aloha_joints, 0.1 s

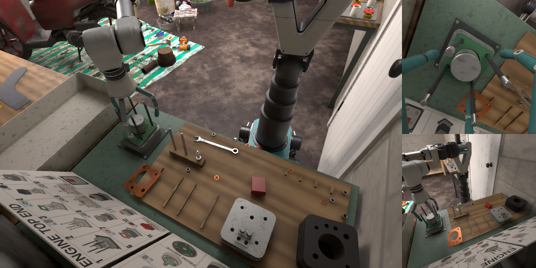R joints 70 87 -70 120 87 -87 -46, 445 -475 101, 0 1 -100, 18 98 1, 127, tips 0 -69 199, 61 35 199, -60 35 200. Torso joints 317. Base. Camera 846 -64 662, -57 -25 -78, -32 94 -7
[1.213, 1.510, -1.217, 2.097, 1.514, -1.524, -0.805, 0.72, 0.000, -0.069, 0.199, 0.061, 0.035, 0.199, -0.060, 0.035, 0.200, 0.317, 0.000, 0.000, 0.000]

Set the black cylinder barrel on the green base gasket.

[1.271, 1.515, -1.154, 2.107, 1.579, -1.626, -0.802, 0.73, 0.000, -0.070, 0.199, 0.060, 0.035, 0.199, -0.060, 0.035, 0.200, 0.317, 0.000, 0.000, 0.000]
